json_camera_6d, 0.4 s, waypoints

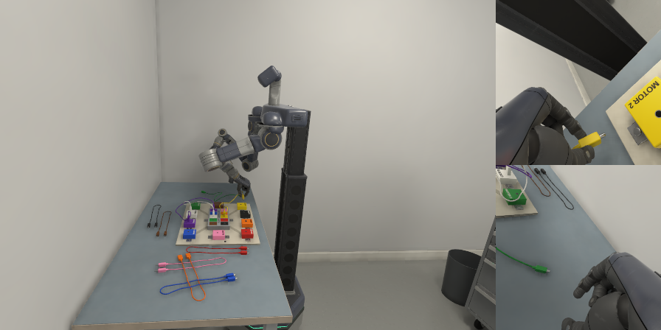R -248 -2 1874, 4 99 16, -76 13 -63, 15, tips 15 26 125, 15 69 126, 6 43 74, -10 40 66, -21 39 59. L -28 186 1651, -8 85 52, -99 -2 -12, 2, tips 17 -34 125, 16 -57 126, 7 -44 65, -10 -42 57, -21 -41 52. Base. Camera 1485, 5 -96 -27
{"right": {"position": [-0.248, -0.002, 1.874], "rotation": [0.647, 0.101, -0.756, -0.761, 0.134, -0.634], "gripper": 0.015, "thumb": [0.015, 0.026, 0.125], "index": [0.015, 0.069, 0.126], "middle": [0.006, 0.043, 0.074], "ring": [-0.010, 0.040, 0.066], "little": [-0.021, 0.039, 0.059]}, "left": {"position": [-0.028, 0.186, 1.651], "rotation": [0.089, 0.529, -0.844, -0.993, -0.020, -0.117], "gripper": 0.002, "thumb": [0.017, -0.034, 0.125], "index": [0.016, -0.057, 0.126], "middle": [0.007, -0.044, 0.065], "ring": [-0.010, -0.042, 0.057], "little": [-0.021, -0.041, 0.052]}, "base": [0.000, 0.000, 0.000]}

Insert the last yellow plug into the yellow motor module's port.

{"right": {"position": [-0.248, -0.002, 1.874], "rotation": [0.647, 0.101, -0.756, -0.761, 0.134, -0.634], "gripper": 0.015, "thumb": [0.015, 0.026, 0.125], "index": [0.015, 0.068, 0.126], "middle": [0.006, 0.043, 0.074], "ring": [-0.010, 0.040, 0.066], "little": [-0.021, 0.039, 0.059]}, "left": {"position": [-0.031, 0.208, 1.654], "rotation": [0.089, 0.529, -0.844, -0.993, -0.020, -0.117], "gripper": 0.000, "thumb": [0.018, -0.042, 0.123], "index": [0.017, -0.049, 0.124], "middle": [0.007, -0.045, 0.064], "ring": [-0.010, -0.042, 0.056], "little": [-0.021, -0.041, 0.052]}, "base": [0.000, 0.000, 0.000]}
